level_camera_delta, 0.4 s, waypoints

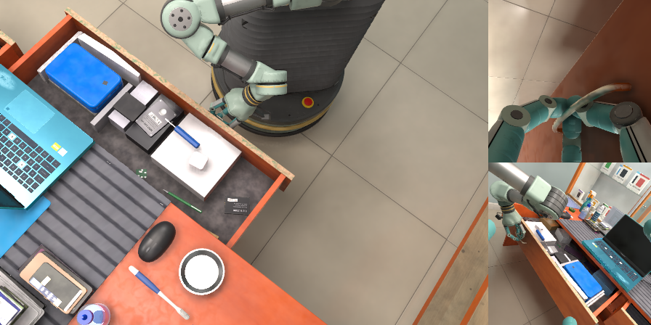R -160 920 1054, 12 12 -99, -99 2 -11, 142, tips 0 -82 147, 71 41 147, -71 41 147. L 42 1297 547, -56 82 -11, 29 6 -96, 0, tips 0 5 144, 3 -6 144, -8 -2 140. Camera 1321, 9 95 30, 100 -9 0

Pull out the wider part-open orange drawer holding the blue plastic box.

R500500500500500500500 L501498501500500500512t500509500i506494501m494495501
